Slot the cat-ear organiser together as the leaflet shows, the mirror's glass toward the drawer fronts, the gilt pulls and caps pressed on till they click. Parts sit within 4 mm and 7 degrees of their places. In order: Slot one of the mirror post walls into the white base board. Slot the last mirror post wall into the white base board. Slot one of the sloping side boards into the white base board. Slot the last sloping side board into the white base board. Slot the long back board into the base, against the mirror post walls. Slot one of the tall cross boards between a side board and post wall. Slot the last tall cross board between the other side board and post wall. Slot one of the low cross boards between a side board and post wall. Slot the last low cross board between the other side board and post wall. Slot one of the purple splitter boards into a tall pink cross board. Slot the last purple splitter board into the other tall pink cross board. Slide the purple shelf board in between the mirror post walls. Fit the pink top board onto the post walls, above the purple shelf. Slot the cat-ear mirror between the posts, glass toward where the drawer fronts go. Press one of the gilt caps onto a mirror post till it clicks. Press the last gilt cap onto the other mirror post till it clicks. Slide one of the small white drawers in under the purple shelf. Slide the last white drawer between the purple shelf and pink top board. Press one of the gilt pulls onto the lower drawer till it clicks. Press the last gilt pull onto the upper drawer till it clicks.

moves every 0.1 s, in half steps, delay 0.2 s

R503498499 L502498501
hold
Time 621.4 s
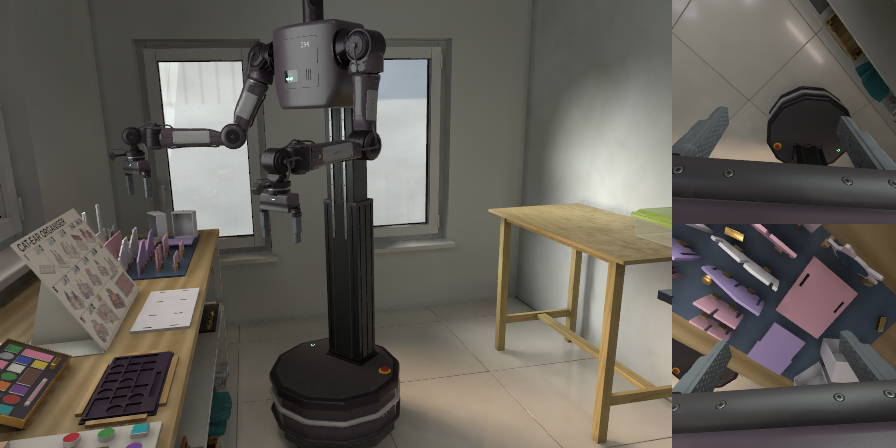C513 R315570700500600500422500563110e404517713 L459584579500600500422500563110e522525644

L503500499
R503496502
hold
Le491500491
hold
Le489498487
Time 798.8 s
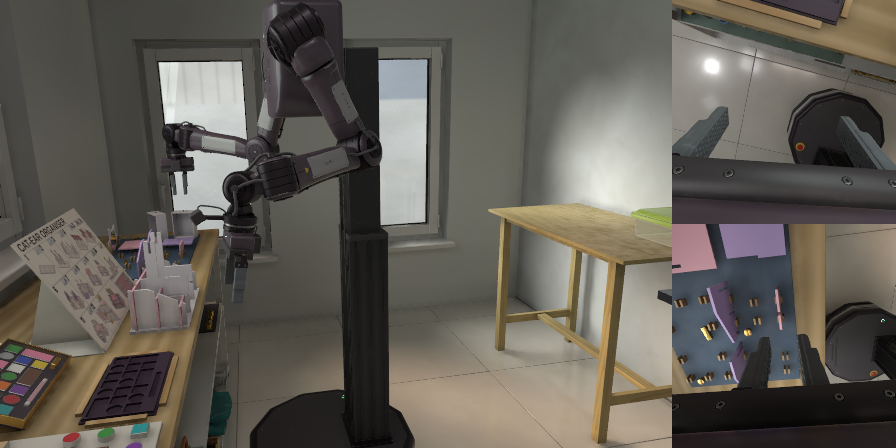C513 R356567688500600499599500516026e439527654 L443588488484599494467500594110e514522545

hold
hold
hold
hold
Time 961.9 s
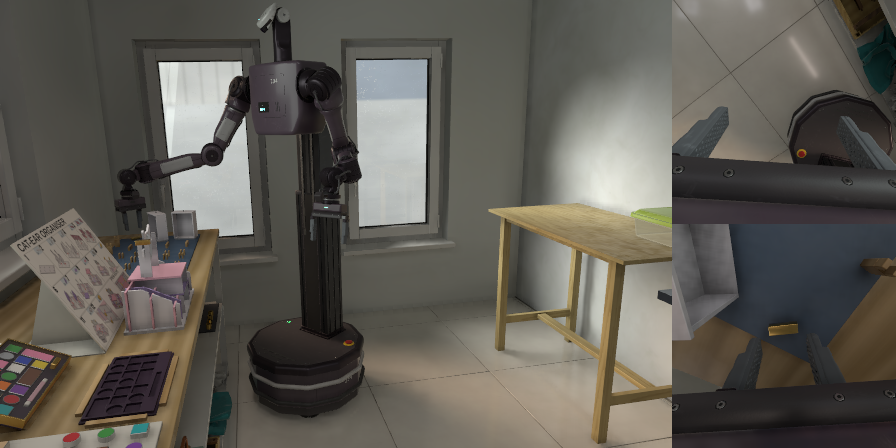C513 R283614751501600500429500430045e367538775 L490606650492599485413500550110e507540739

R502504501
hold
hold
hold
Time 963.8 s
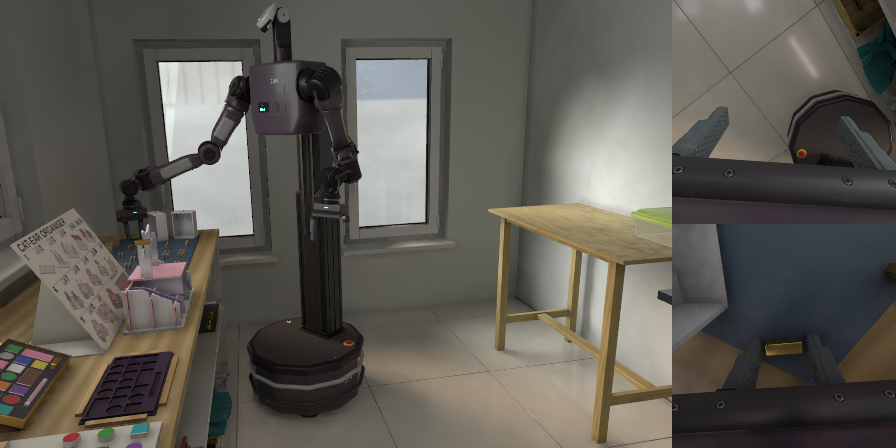C513 R284624750500600500430500428045e364537775 L490606650492599485414500550110e507540739

R504498500500500500460
R503498499500500500460
hold
hold
R502498501500500500464
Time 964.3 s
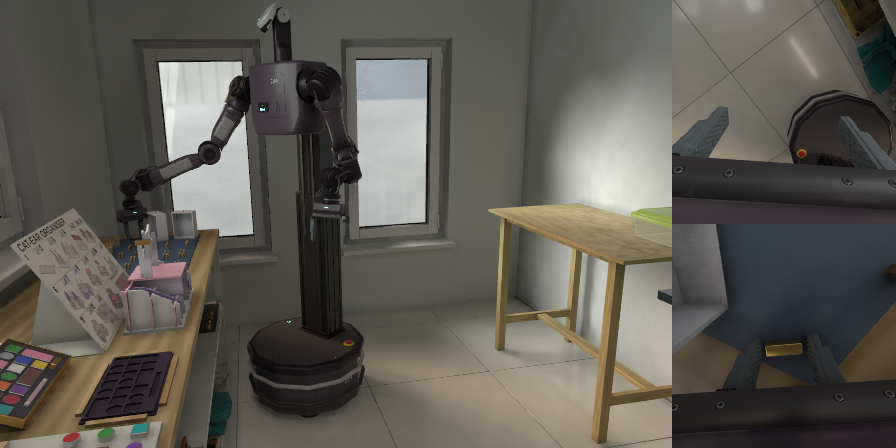C513 R284624750500600500430500428036e364537775 L490606650492599485414500550110e507540739

R502496501
R502482501
R502466501
R503458499
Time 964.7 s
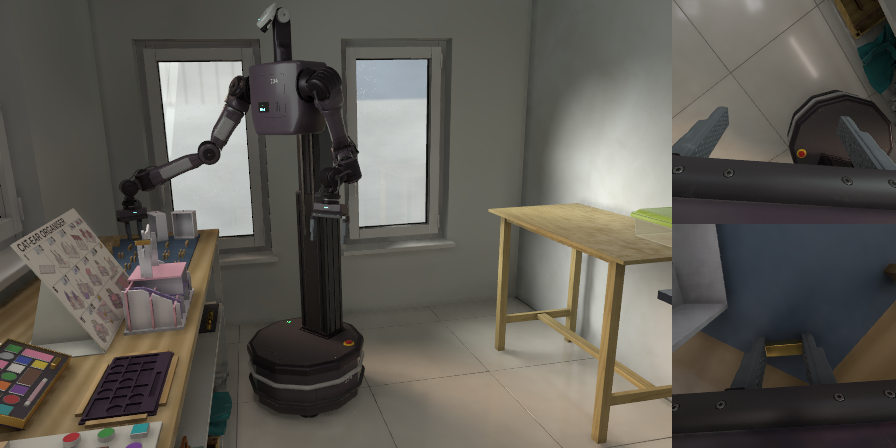C513 R284622750500600500430500428035e364537776 L490606650492599485414500550110e507540739

R504460500
R504476502
R502490501
hold
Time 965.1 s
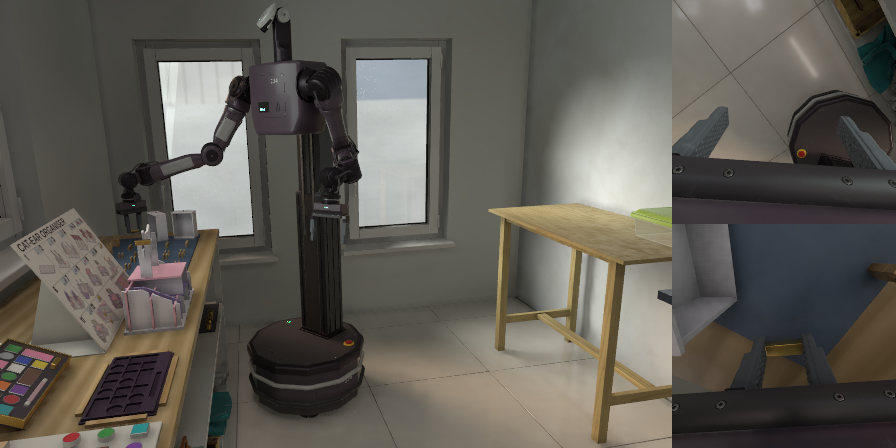C513 R284615750500600500430500428035e367539776 L490606650492599485414500550110e507540739

hold
R502484501
R503468499
R504456500
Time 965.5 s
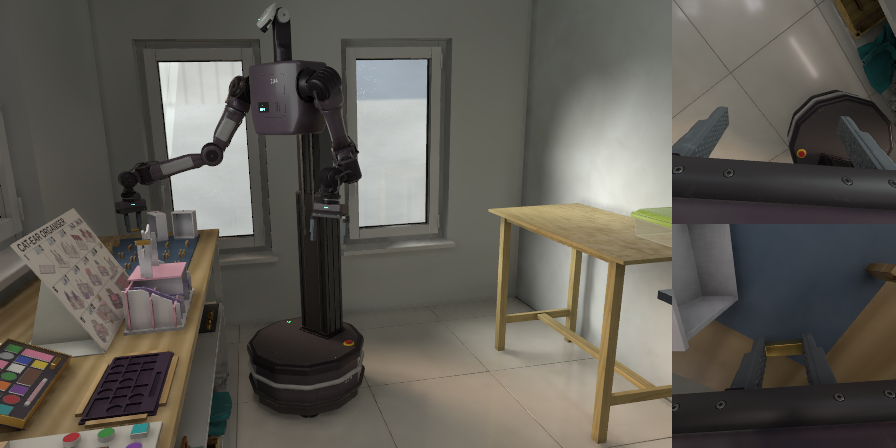C513 R284614750500600500430500428035e367539776 L490606650492599485414500550110e507540739

R504452500
R502456501
R502468501
R502482501
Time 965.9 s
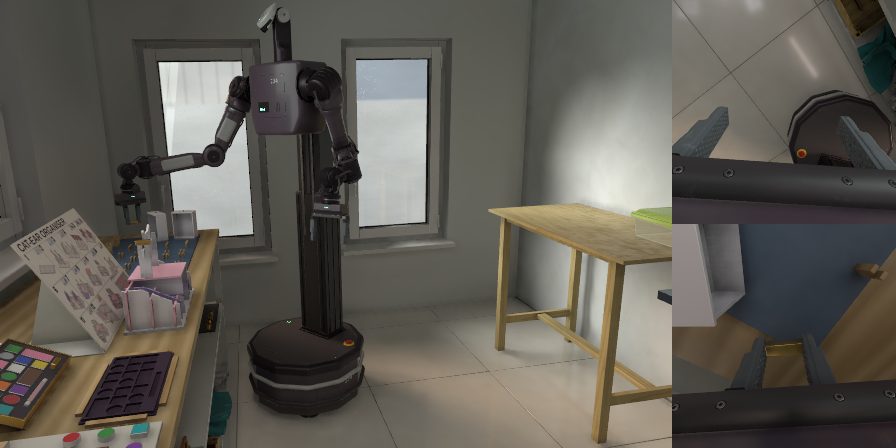C513 R284605750500600500430500428035e369540775 L490606650492599485414500550110e507540739

hold
hold
hold
B501502503
B506507513
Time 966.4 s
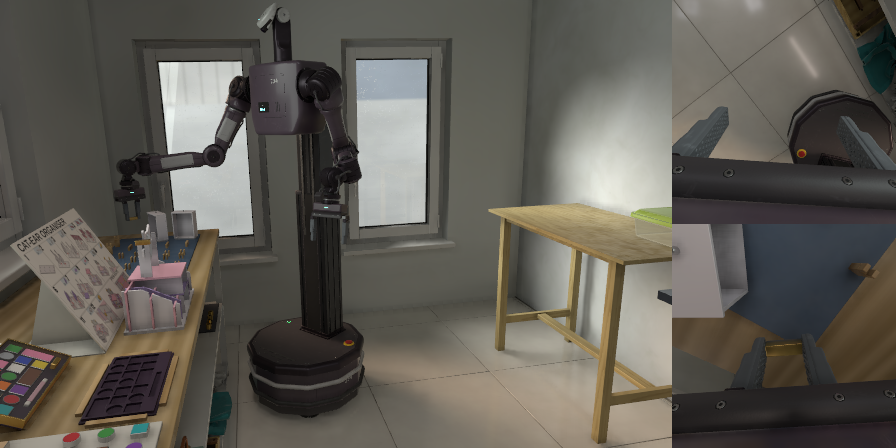C513 R284602750500600500430500428035e369540774 L490606650492599485414500550110e507540739

B512515528
B518523542
B522530554
B526535563
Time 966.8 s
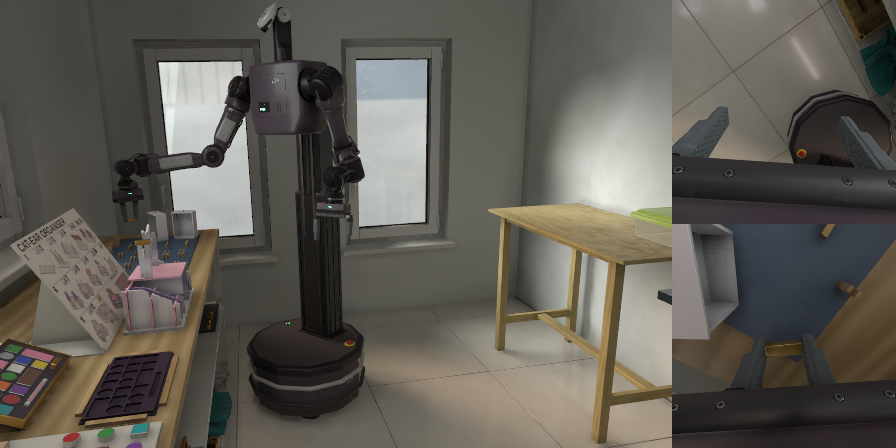C513 R285603736501600499435500424035e370540760 L497606648493598484411501545110e510540735

B528538569
R502496504 B529540572
B529540572
B527538568
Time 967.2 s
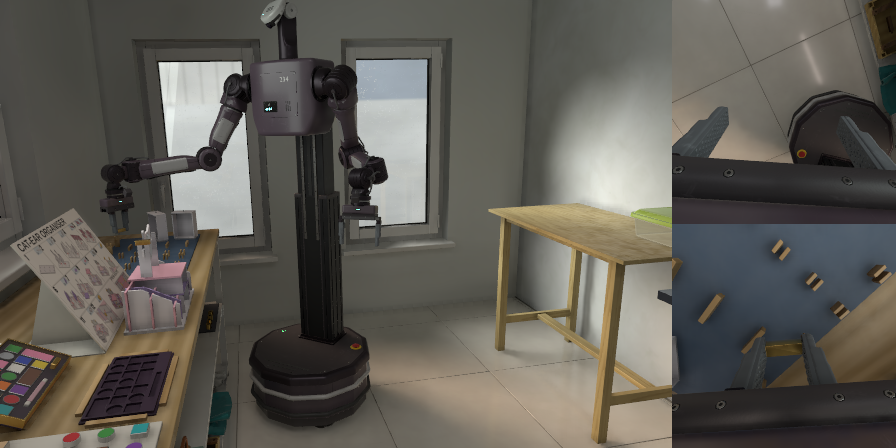C513 R299603682500600500451500413035e377540722 L523606637496599484404500527110e519540727

B525534562
B522529553
B517522542
B511515528
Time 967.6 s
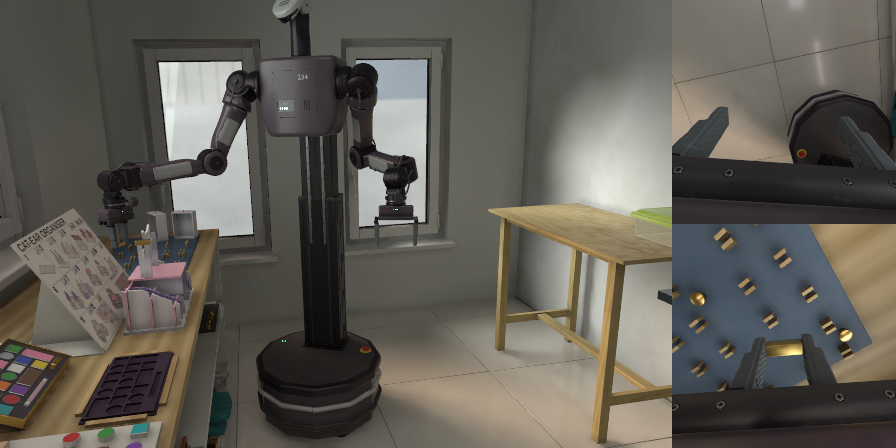C513 R323602632500600500469500405035e390540689 L552606634499599483400500507110e529540721

B506507514
hold
hold
hold
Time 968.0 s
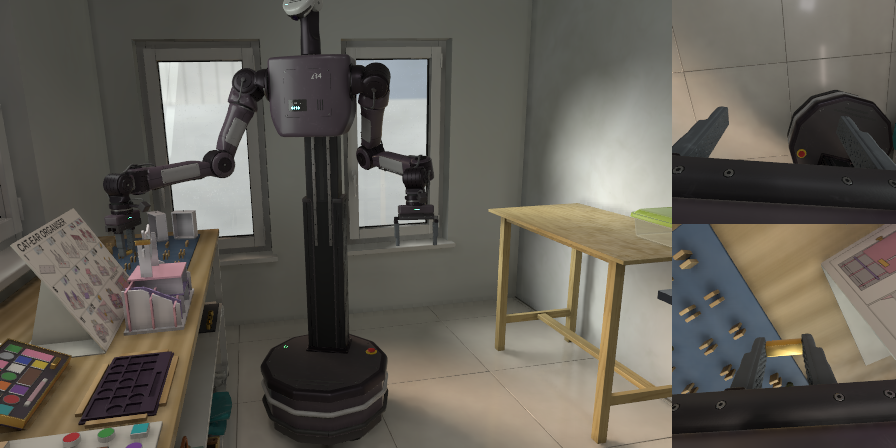C513 R334602616500600500476500403035e395540680 L562606634500599483400500500110e531540720

hold
hold
hold
hold
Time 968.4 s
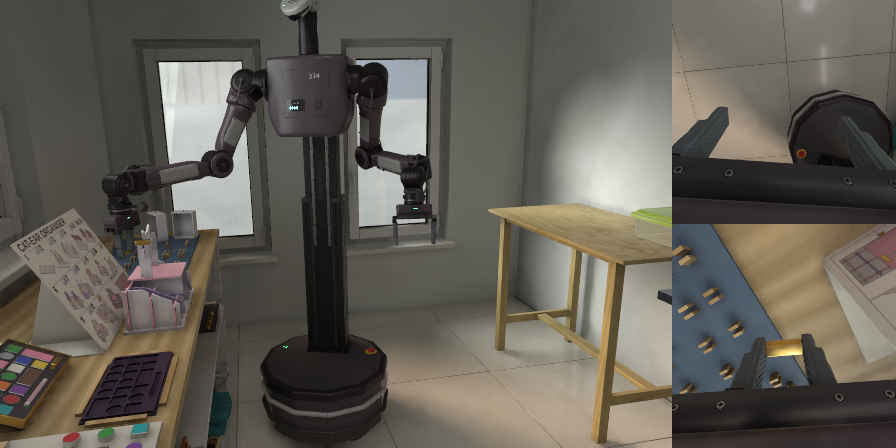C513 R333603617500600500476500403035e395540680 L561606634500599483400500500110e531540719

hold
R512486489500484500500
R525474474500464500500
R536464461500450500500
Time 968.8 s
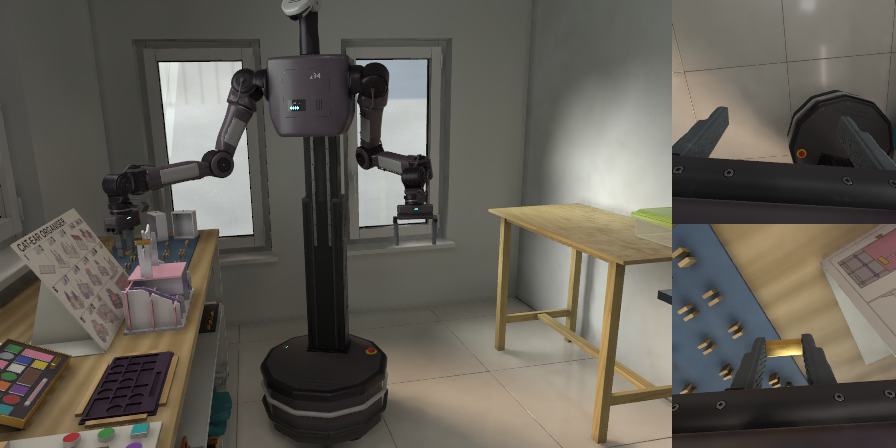C513 R333602617500600500476500403035e395540680 L562606634500599483400500500110e532540719

R541458457500444500500
R541456455498440501500
R544458455498438501500
R543456453500438500500
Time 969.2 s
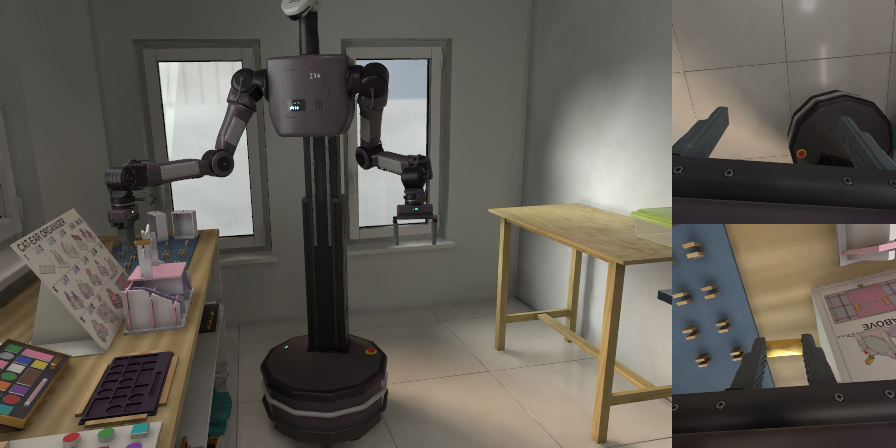C513 R341594607500600500516500401035e397538675 L561606634500599483400500500110e532540719

R543456453500438500500
R543458453499438498500
R543458453499438498500
R541456452500438500500
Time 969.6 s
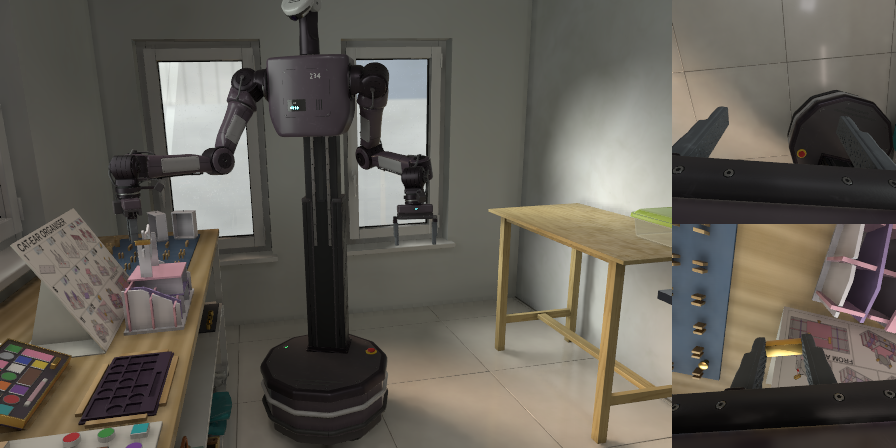C513 R350585597499600499560500420035e399535666 L561606634500599483400500500110e532540719

R544456452500438500500
R544456452500440500500
R543456451500440500500
R541456452500438500500
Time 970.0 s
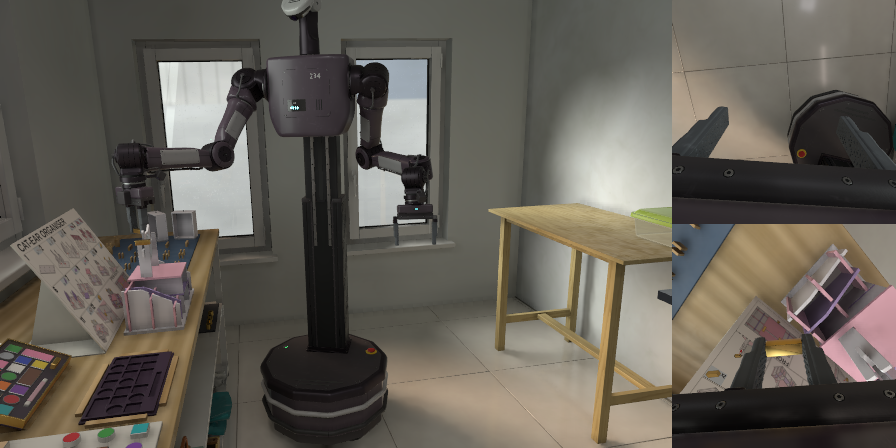C513 R359576586500600499590500457035e400529657 L562606634500599483400500500110e532540719

R541460455499440498500
R539468459497446500500
R532482466497456500500
R518506481500474500500
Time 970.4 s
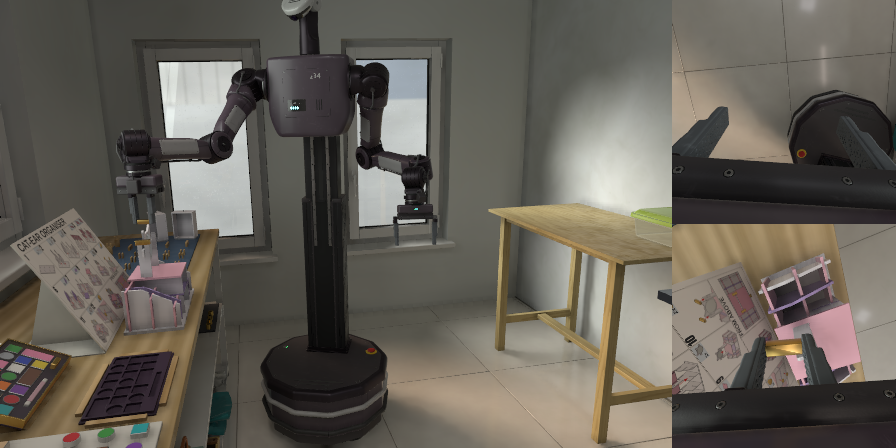C513 R368568575500600499600500501035e401521648 L562606634500599483400500500110e531540720

R505524496500490500500
R500526503
R501516504
hold
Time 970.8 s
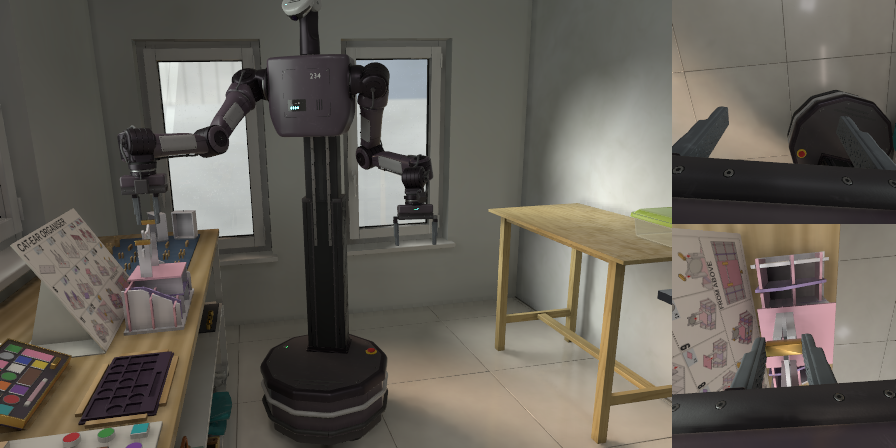C513 R371570571500600499598500518035e398519648 L562606634500599483400500500110e531540720

hold
hold
R501498502
hold
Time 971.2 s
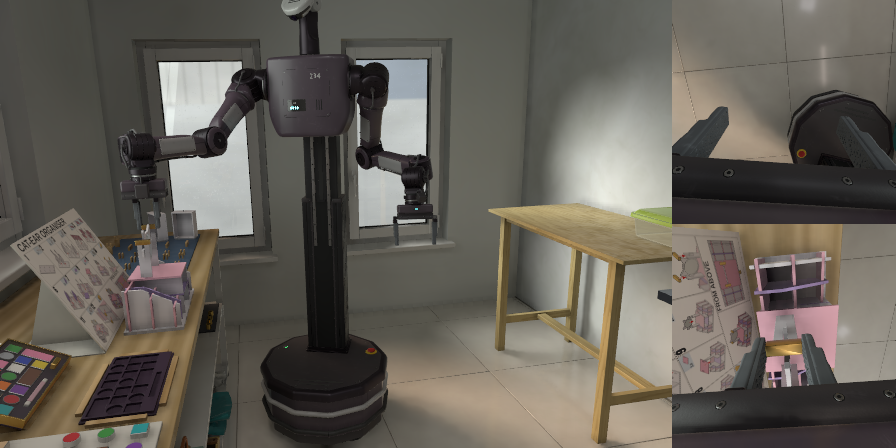C513 R371572571500600499598500518035e397519648 L562606634500599483400500500110e531540720

hold
hold
hold
R503500500
R503502498
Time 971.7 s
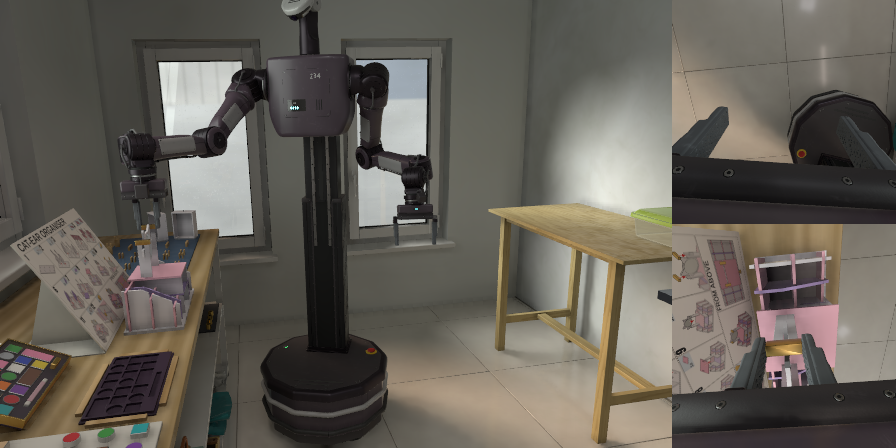C513 R371572571500600499598500518035e397519648 L562606634500599483400500500110e531540720

R503504498
R503504498
R503504500e489488496
R501502502e489488496
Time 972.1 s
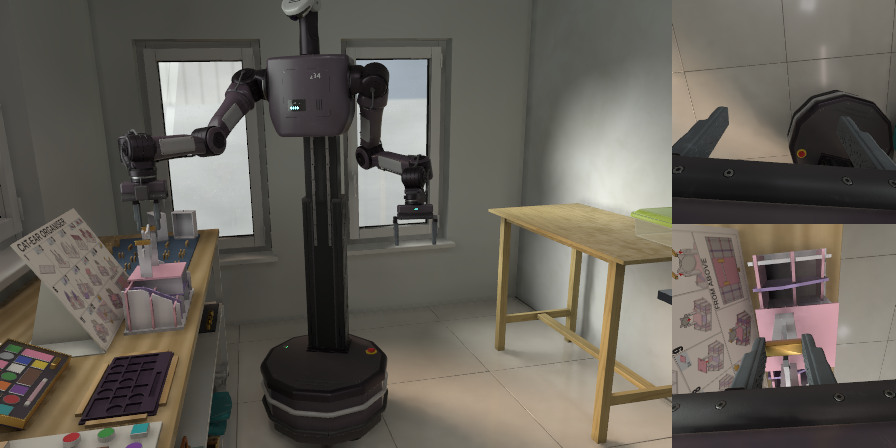C513 R371573570500600499598500518035e396518648 L562606634500599483400500500110e531540720

R501502504e490490497
R502502503
R501502502
R502502503
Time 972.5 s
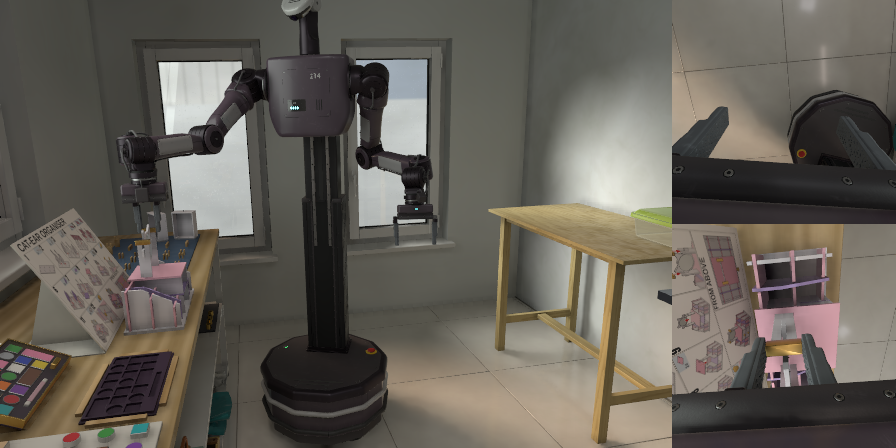C513 R371574570500600498598500518035e394517648 L562606634500599483400500500110e531540720

R502500503
hold
hold
R501502502
R502506503
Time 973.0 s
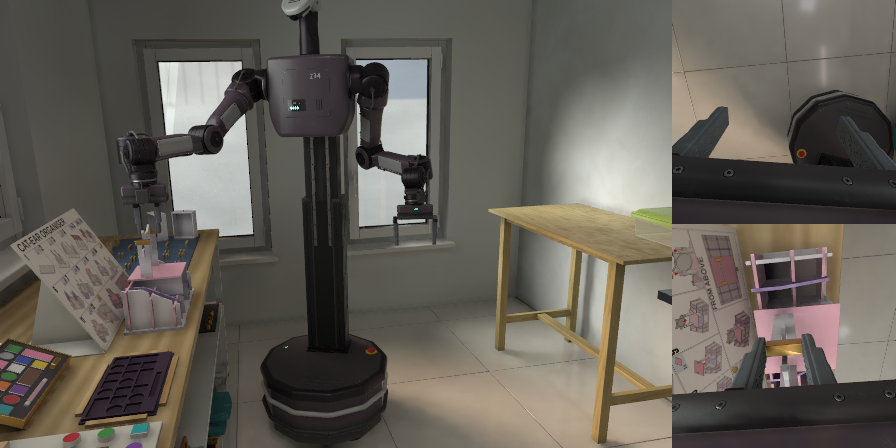C513 R372575569500600499598500518035e394517648 L562606634500599483400500500110e531540720

R502508503
R501510504
R501514504
R501518504
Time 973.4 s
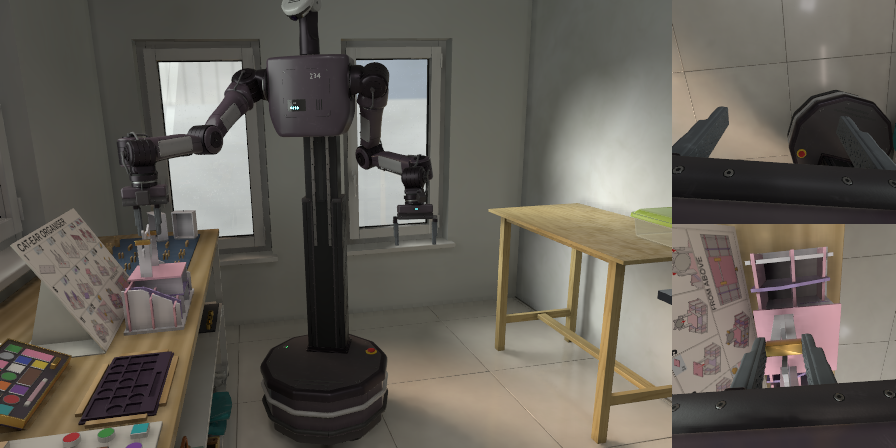C513 R372576569500600498598500518035e394517648 L562606634500599483400500500110e531540720

R502522503
R501522504
R502522506
hold
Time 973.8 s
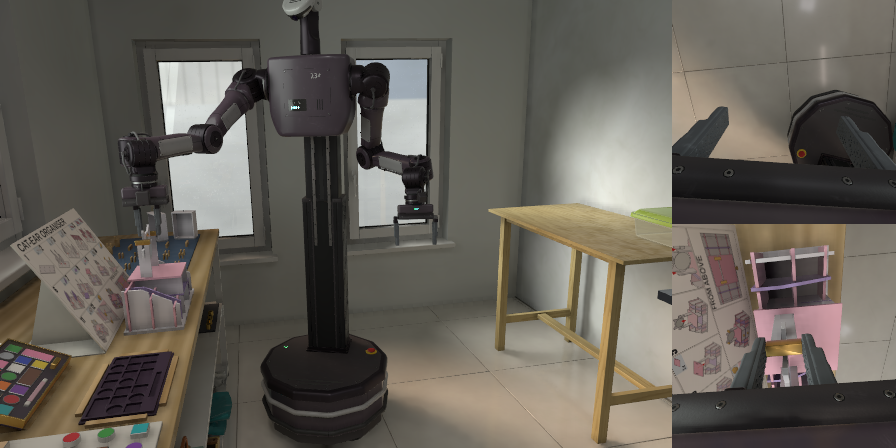C513 R372576569500600498598501518035e393516648 L562606634500599483400500500110e532540719

hold
R501512504
R500502500500500500510
R500500500
hold
